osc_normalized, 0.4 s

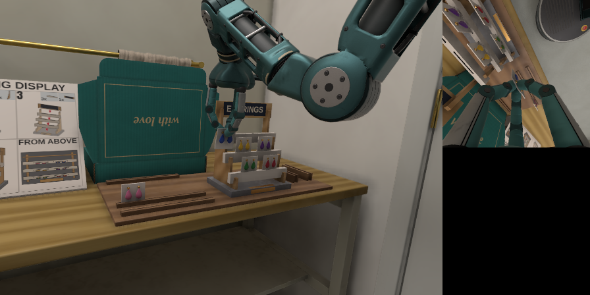R 481 103 175, 10 1 -99, -59 81 -5, 1, tips 0 -8 153, 9 5 153, -8 4 152. Base. Camera -99 390 254, 89 -42 -19, -42 -91 6

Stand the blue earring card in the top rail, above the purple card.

[0.255, -0.496, 0.177, -0.013, -0.041, 0.004, 1.00, 0.000, 0.000, 0.000, 0.000, 0.000, 0.000, 0.000, 0.000, 0.000, 0.000, 0.000, 0.000]
